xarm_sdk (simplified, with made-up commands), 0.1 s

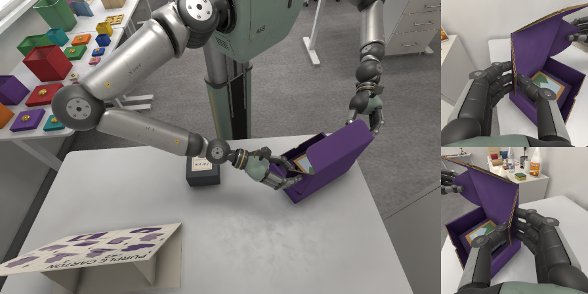R 452 -228 974, 77 56 -31, 60 -80 1, 0, tips 0 -10 145, 23 10 147, 0 7 147, -23 4 146. L 499 45 970, 53 -79 -32, -84 -55 -3, 0, tips 0 7 145, 23 -11 147, 0 -9 147, -23 -7 146. Base. Camera 591 -530 1566, -51 29 -81, 63 77 -11
right.set_servo_cartesian([452.4, -228.2, 974.4, 177.8, -72.1, 38.6])
right.set_gripper_position(0)
right.move_thumb(0.0, -9.8, 144.9)
right.move_index(23.0, 9.6, 146.9)
right.move_middle(0.0, 6.8, 146.6)
right.move_ring(-23.0, 4.4, 146.4)
left.set_servo_cartesian([499.3, 45.3, 969.9, -175.0, -71.4, -61.6])
left.set_gripper_position(0)
left.move_thumb(0.0, 7.3, 144.7)
left.move_index(23.0, -11.1, 147.2)
left.move_middle(0.0, -9.1, 146.6)
left.move_ring(-23.0, -7.3, 145.9)
base.move(0.0, 0.0, 0.0)

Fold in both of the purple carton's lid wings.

right.set_servo_cartesian([452.0, -214.8, 973.7, 180.0, -72.5, 27.1])
right.move_thumb(0.0, -1.7, 141.4)
right.move_index(23.0, 3.2, 144.3)
right.move_middle(0.0, 0.4, 144.3)
right.move_ring(-23.0, -0.4, 144.5)
left.set_servo_cartesian([492.8, 30.7, 968.8, -175.8, -71.7, -51.5])
left.move_thumb(0.0, 0.0, 141.7)
left.move_index(23.0, -2.2, 144.0)
left.move_middle(0.0, -2.9, 144.3)
left.move_ring(-23.0, -4.1, 144.7)
base.move(0.2, -0.1, 0.0)
